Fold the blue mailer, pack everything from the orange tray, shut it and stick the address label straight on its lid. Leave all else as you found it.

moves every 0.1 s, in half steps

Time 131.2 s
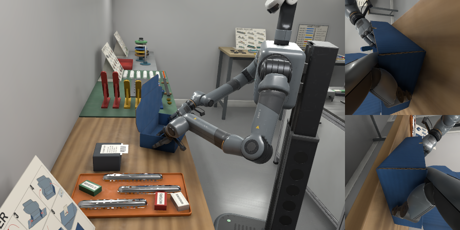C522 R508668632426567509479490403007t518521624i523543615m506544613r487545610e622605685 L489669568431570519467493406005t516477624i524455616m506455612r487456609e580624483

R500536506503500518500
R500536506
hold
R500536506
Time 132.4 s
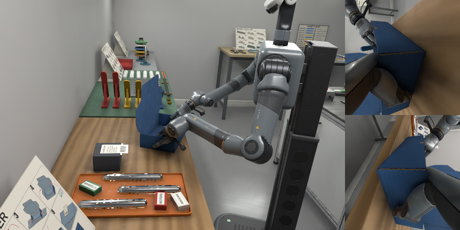C522 R508669632428569510478491403006t517521624i523543615m506544612r487545609e622606684 L489669568431570519467493406005t516477624i524454616m506455612r487456609e580624483

R492504476499492508500 L508506471500494500500e527502490
R492506466498490506500 L513506457500490500500
R491506459500488506500 L519506449500488498500
R493506450500486504500 L522506442500486498500
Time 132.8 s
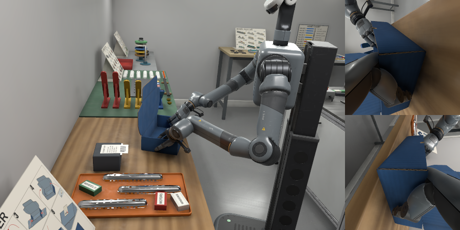C522 R507669626426568505485491402006t517521624i523543615m506544612r487545610e618606684 L492669560430570514473493404005t516477624i524454616m506455613r487456609e588623479

R492506448498484504500 L524506440500486500500
R493506450498484504500 L522506440502486500500
R493506456498488504500 L517506449502488500500
R494506466498490504500 L513506459500490500500
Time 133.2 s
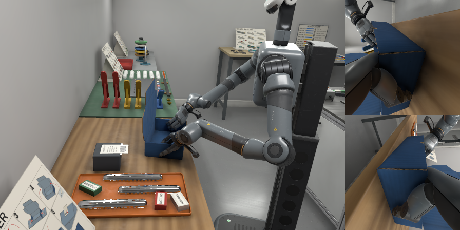C522 R505669615426568498495491401006t517521624i523543615m506544612r487545609e610604684 L497669549429570508483493402005t516476624i524454616m506455613r487456609e598621474

R497506478498492504500 L510506471500492500500
R497506486 L505508482
hold
R498506498498498504500
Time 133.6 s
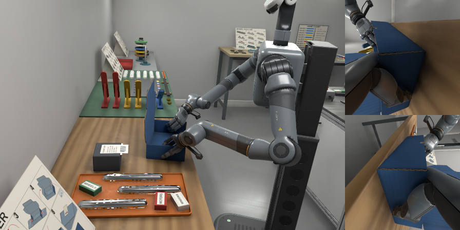C522 R505669612427568495498491400006t517521624i523543615m506544613r487545610e607604683 L499669545429570505486493401005t516476624i524454616m506455613r487456609e602620474

L498506494500500498500
Le504504506
hold
hold
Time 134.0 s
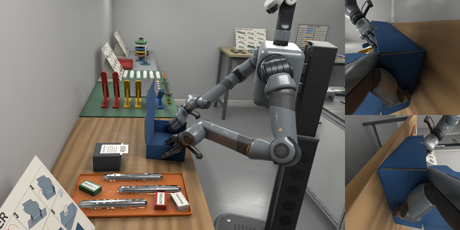C522 R505669612427568495498491400006t517521624i523543615m506544613r487545610e607603684 L499669545429570505486493401005t516476624i524454616m506455613r487456609e602621475

R498504500498500502500t500509499i500498499m500498499r500498499 L498504498t501493499i500503499m500502499
R498502502500500500500t500503500i500499500m500499500r500499500 L498500500500500500500t500498500i500501500m500501500
R498498504t500499500i500501500m500501500r500501500 L498498500t500501500i500499500m500499500r500499500
R498492506t500499500i500501500 L500492496502500500500t500501500i500499500
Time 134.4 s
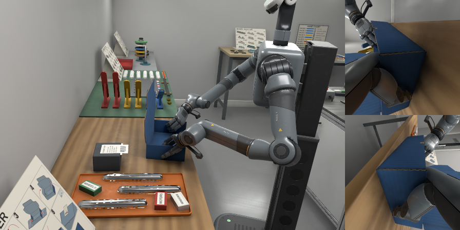C522 R505669612427569496498492400008t517520625i523544616m506545613r487545610e607603684 L499669545429570505486493401007t516477624i524453617m506454613r487456609e602621475

R501474512500502496500t500498500i500502500m500502500r500502500e505486512 L499474490512496495500t500502500i500498500m500498500r500498500
R507456518501504486500t500497500i500502500m500502500r500502500e503472520 L501454486519492489500t500503500i500498500m500498500r500497501
R507444518505504478500t500497499i501510503m500510503r499507503e488454525 L501442484515492481500t500504500i501491503m500489504r499490504
R505442516506502470500t500500499i502519506m500518507r499516507e472440524 L501440484506494474500t501502499i502482505m500482507r499483507
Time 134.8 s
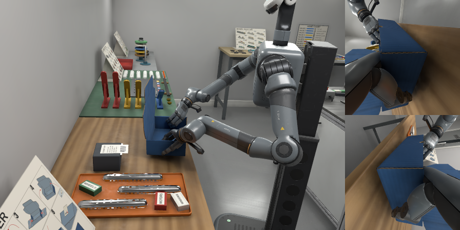C522 R506661614434575498495493400018t517517624i524551618m506552616r487552612e606598687 L499660544435575509490503401017t516480624i524447619m506447616r487447613e602618471

R503444514508502465500t500503499i502523506m500523508r499514506 L499440488498496468500t501500500i502478506m500480509r499485506
R505444512506502464500i502521505m500518507r498519506 L503444490492498464500t501498500m500485506r498481506
R518448529499502462500t500503500i501507502m500506503r499510503 L512450471493498462500i500495502m500494503r499491504
R531454550494506464500i500499501r500504502 L523454448500494464500i500501500m500500501r500497502
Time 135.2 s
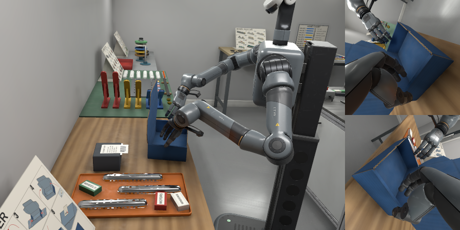C522 R508651617452588502493498400038t517520623i526575625m506574624r485571620e600585691 L500650541452588505493502400036t517480624i526426625m506427624r485428620e593614467

R543460569490508467500 L533458426506492466500m500501500r500502500
R550464583488508467500i500498500r500499500 L540466409510492465500
R552468589486508467500 L539470401512490465500
R552472589484510467500 L539472399510490465500e537480483
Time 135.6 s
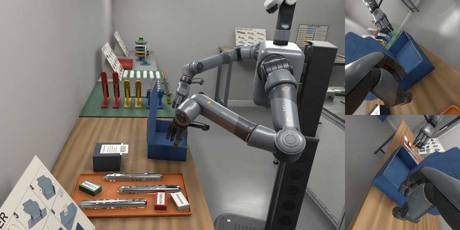C522 R520642635477597496485492401034t517521624i526572625m506572624r485572621e608574696 L510641522478597508502509400034t517479624i526428625m506428625r485428621e598606460

R552472589484510467500 L539472399510490465500
R548472583486508469500 L536474405510490467500
R530480552491506481500 L522484440507494480500
R511492519495502492500 L508496477
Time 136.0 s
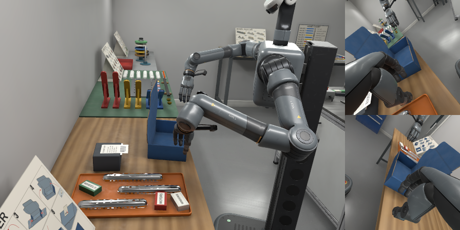C522 R529637650495599488477487404034t517521624i526572625m506572624r485572621e616567698 L517636505497599514510514402034t517479624i526428625m506428625r485428621e604603458

hold
hold
hold
hold
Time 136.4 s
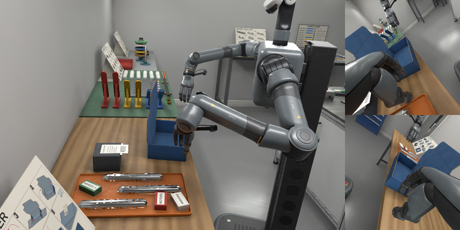C522 R530637651497599486476486404034t517521624i526572625m506572624r485572621e616568698 L517636504498599514511514402034t517479624i526428625m506428625r485428621e604603458

R502500500 L502498500
R504500500 L504498498
hold
hold
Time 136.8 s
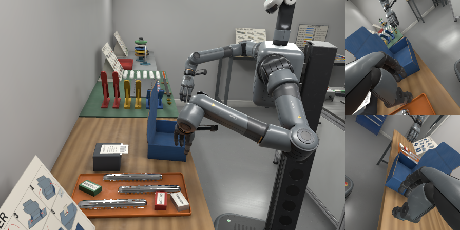C522 R530637651497599486477486404034t517521624i526572625m506572624r485572621e616567698 L518635504498599514511514402034t517479624i526428625m506428625r485428621e604603458

R500498500
hold
Li500499501
Lt500506501i501492502m500507497r500503499
Lt500517501i502481502m500518483r501517490
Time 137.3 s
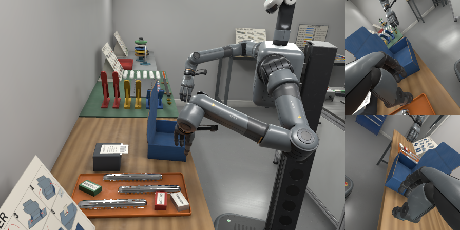C522 R530637651497599486476486404034t517521624i526572625m506572624r485572621e616567698 L518635504498599514511514402038t517482624i526422626m506433622r485430620e604603458

Lt500527499i503474499m500526465r502530470
Lt500527497i502477497m500519458r501527454
Lt500518497i501486497r500512464
Lm500502489r500502481
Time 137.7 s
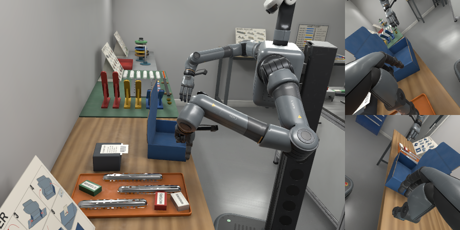C522 R530637651497599486476486404034t517521624i526572625m506572624r485572621e616567698 L518635504498599514511514402069t517512622i529396624m506456578r487460574e604603458

Lm500500495r500501493
Lm500500497r500500495
L486504499498500500500t500496501i499508501m500500498r500499496
L448512498496496498500t500491502i499514501
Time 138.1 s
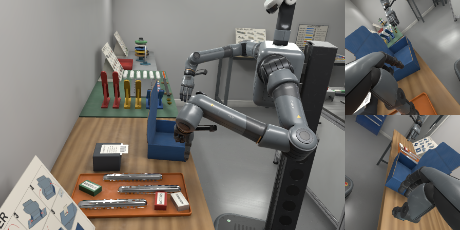C522 R530636651497599486477486404034t517521624i526572625m506572624r485572621e616567698 L516636504498599513511513401065t517510623i528401625m506456575r487460567e603603458

L416520498494494498500t500490501i499514498
L404524497492494499500t500488500i499512493
L404524497492492499500t500489494i499512485
L404522497492492501500t500488488i499510487
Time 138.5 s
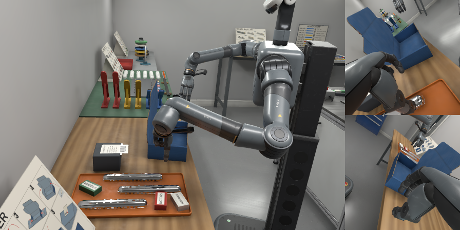C522 R530637651497599486476486404034t517521624i526572625m506572624r485572621e616567698 L495641502500600508517508402040t517494621i527420613m506456575r487459567e585603459

L406520496492492501500t500488485i500503493
L406522496492492501500t500493494i500501499
L406522496492492501500t500492501i499509497m500500498r500500498
L412522498492494501500t500499497i500501499m500500499r500501500
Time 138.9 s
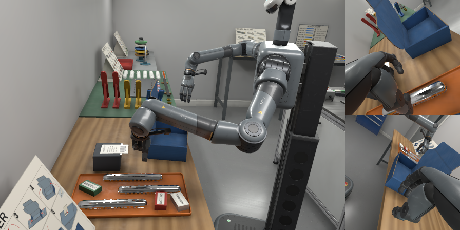C522 R530637651497599486476486404034t517521624i526572625m506572624r485572621e616567698 L477645501501600503522503402028t517485612i527424609m506456575r487459566e567602465

L430516499494496502500t501495496i500504498m500500499r500500499
L464508500496498502500t500502496i500496501m500500501r500500501
Lt500502499
hold
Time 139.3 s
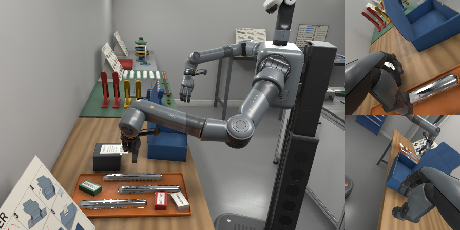C522 R530637651497599486476486404034t517521624i526572625m506572624r485572621e616567698 L468647501501600500523500403027t517484608i527424609m506456575r487460567e558601470

hold
L495542492
L491582485
L493594486
